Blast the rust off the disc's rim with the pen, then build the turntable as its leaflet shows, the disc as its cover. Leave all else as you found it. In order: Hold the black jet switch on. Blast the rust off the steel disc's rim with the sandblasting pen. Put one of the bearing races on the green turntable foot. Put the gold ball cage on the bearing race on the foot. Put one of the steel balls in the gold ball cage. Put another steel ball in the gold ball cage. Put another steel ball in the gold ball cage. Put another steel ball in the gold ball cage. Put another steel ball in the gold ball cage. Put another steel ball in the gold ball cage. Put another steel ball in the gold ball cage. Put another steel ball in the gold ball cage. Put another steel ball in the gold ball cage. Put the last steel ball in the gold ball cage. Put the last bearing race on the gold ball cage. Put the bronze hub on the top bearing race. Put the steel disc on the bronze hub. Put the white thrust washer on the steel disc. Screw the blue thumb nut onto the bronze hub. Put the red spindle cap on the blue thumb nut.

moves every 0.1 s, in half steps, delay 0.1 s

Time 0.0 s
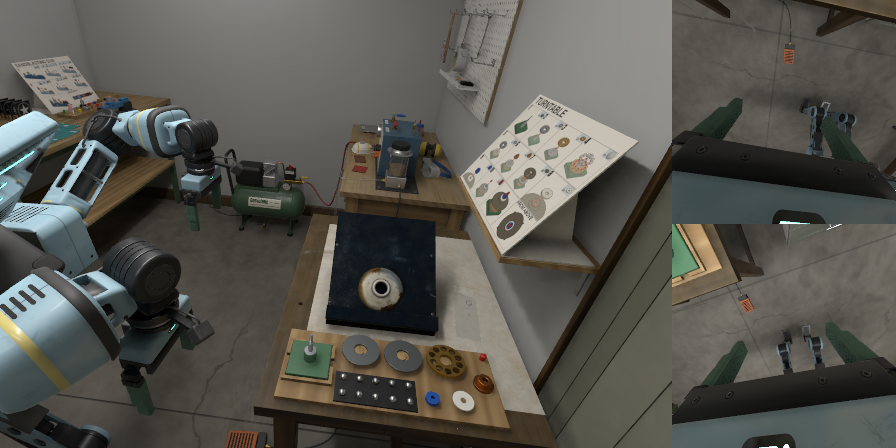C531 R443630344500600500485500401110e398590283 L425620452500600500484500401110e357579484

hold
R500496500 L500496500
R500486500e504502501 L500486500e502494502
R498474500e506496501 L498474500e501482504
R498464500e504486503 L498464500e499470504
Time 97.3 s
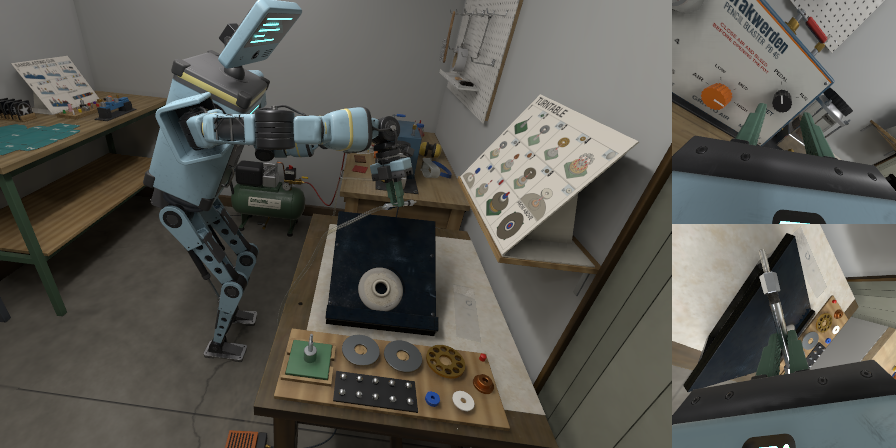C531 R554615486529591469569458441012e467564470 L549638679599503489492452413049e421654686

R483468591514534499500 L462484470518516524500
R481472591514534499500 L471484466520518524503
R480478589516534500500 L474484467520518524500
R482488587516534500500 L472484470521516526500
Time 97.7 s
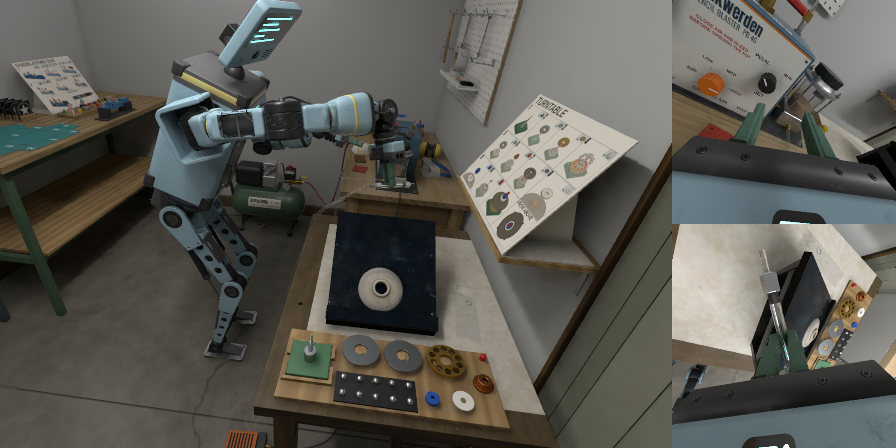C531 R550609506522594473551465421012e472560478 L541634672595523479489463408052e417649695

R482514578516534498500e518500531 L472484470519516526500
R481546568514534499500e513512521 L474484469518518524504
R484576547512528497500e512530507 L472484470520518524500
R490596527510520498500e507540496 L472482470520516524500
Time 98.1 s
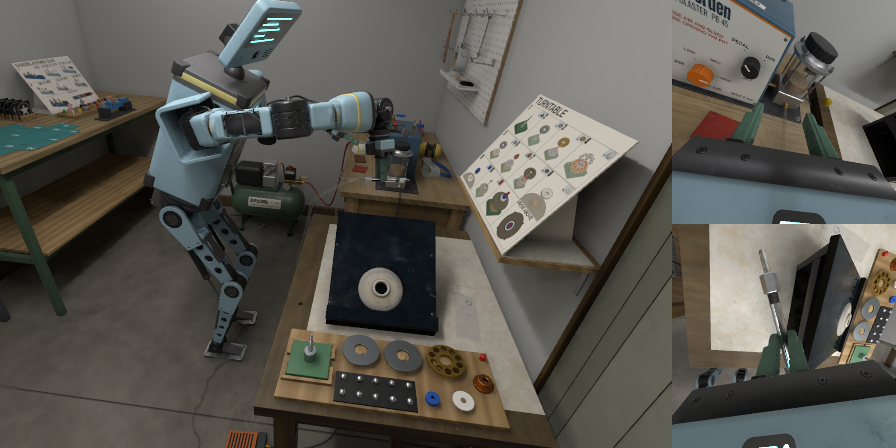C531 R546615522517596479529474408012e476561484 L535631666586543473483474405056e421640704

R492612508508514498500e505550488 L470486470519516526500
R494608501507510496500e503550487 L472480470519516526503
R493610498505510497500e504552491 L471482472520516524500
R495606497505510497500e503552495 L471482472520518524500
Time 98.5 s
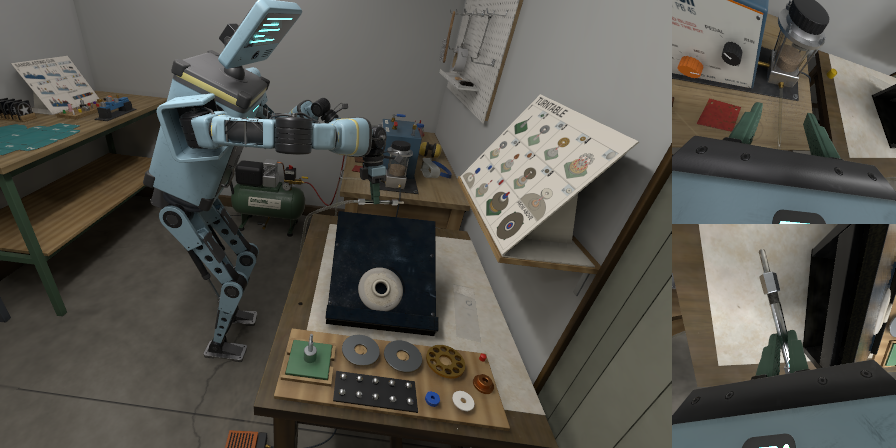C531 R544638524517597482519479404012e477571483 L529627659573562472476484404059e429630711

R493610498506510499500e504556499 L469484473519518526500
R495604497505508497500e502554501 L471480472518516524503
R493598498503508497500e503550503 L471484472520516524500
R496578499503506497500e501540506 L471480474520516524500
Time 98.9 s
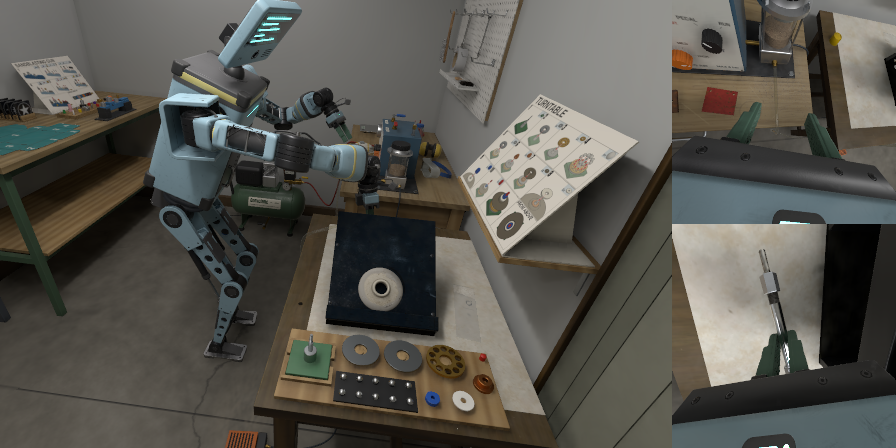C531 R543661523518597485511483402012e478582483 L522623653557578474466493406062e440622711

R498558499502504500500 L472484476518516524500
R500532500 L475482479515514521500e546468485
R498516500502502500500 L482490486512510516500e532470495
L488492493506506509503e518476500
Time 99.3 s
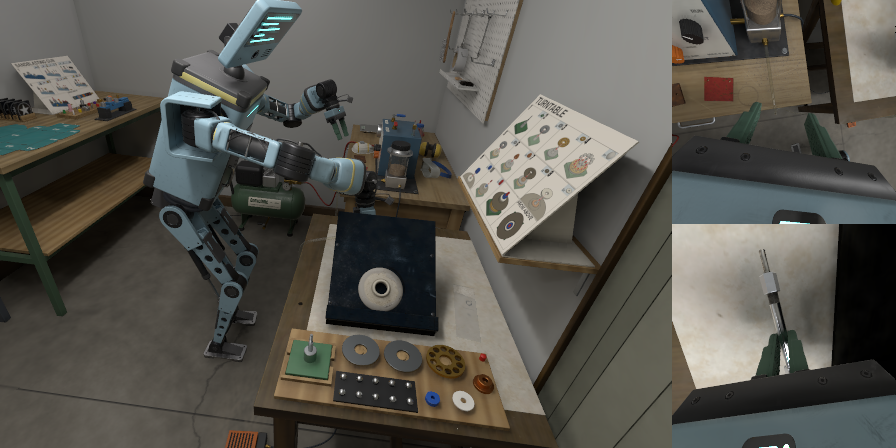C531 R543673523518597485508484402012e478589484 L516619648541589480457499410062e452616707

Le507488502
hold
L500500500500500500500
hold
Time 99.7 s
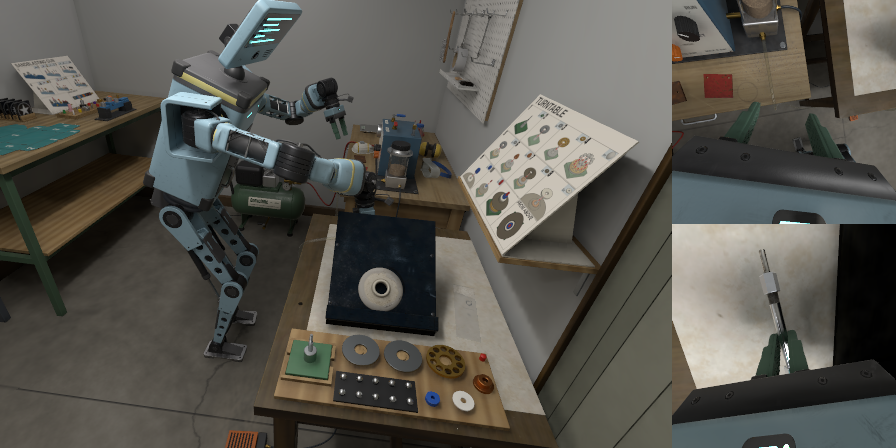C531 R542672523518597486508484402012e478590484 L515619648538591481455499410065e454613707

hold
hold
Re503490505
Re507476511
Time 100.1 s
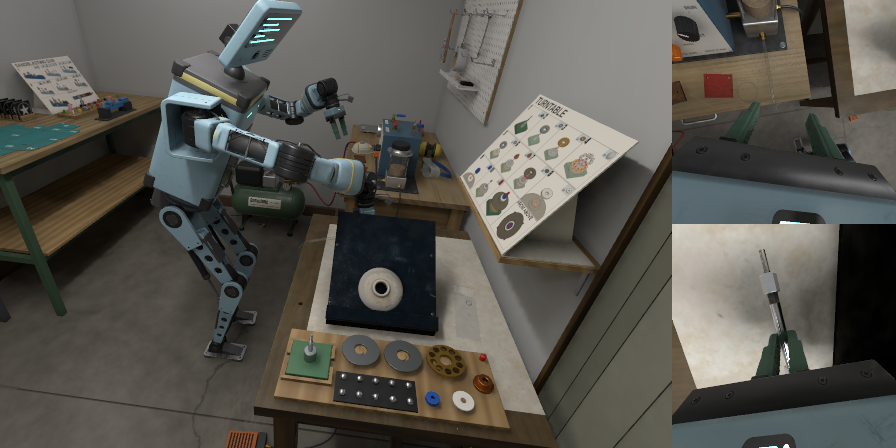C531 R542672523518597486508485402012e478590484 L515619648538591481455499410065e454613707

Re507468513
Re508468515
Re508468517
hold
